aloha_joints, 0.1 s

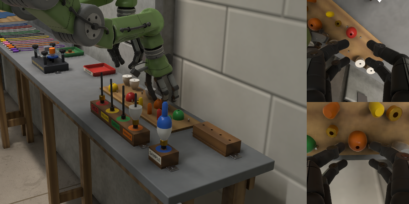R joints -26 33 9 47 147 90 91, 627 36 32, 25 0 -97, 0 100 0, 42, tips 18 -29 147, 18 29 147, -18 29 147, -18 -29 147. L joints -5 2 57 45 132 131 84, 555 159 127, 0 1 -100, -60 80 0, 30, tips 18 23 147, 18 -23 147, -18 -23 147, -18 23 146. Torso joints 846. Base. Camera -74 -1001 500, 50 79 -36, 85 -53 2
[-0.086, 0.038, 0.989, 0.793, 2.302, 2.289, 1.471, 0.24, 0.018, 0.023, 0.147, 0.018, -0.023, 0.147, -0.018, -0.023, 0.147, -0.018, 0.023, 0.146, -0.453, 0.571, 0.153, 0.821, 2.564, 1.563, 1.584, 0.33, 0.018, -0.029, 0.147, 0.018, 0.029, 0.147, -0.018, 0.029, 0.147, -0.018, -0.029, 0.147, 0.846, 0.000, 0.000, 0.000]

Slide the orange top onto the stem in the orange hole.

[-0.086, 0.036, 0.990, 0.794, 2.301, 2.289, 1.471, 0.24, 0.018, 0.023, 0.146, 0.018, -0.023, 0.147, -0.018, -0.023, 0.146, -0.018, 0.023, 0.146, -0.452, 0.590, 0.123, 0.792, 2.584, 1.509, 1.609, 0.25, 0.018, -0.024, 0.147, 0.018, 0.023, 0.147, -0.018, 0.024, 0.147, -0.018, -0.022, 0.147, 0.846, 0.000, 0.000, 0.000]
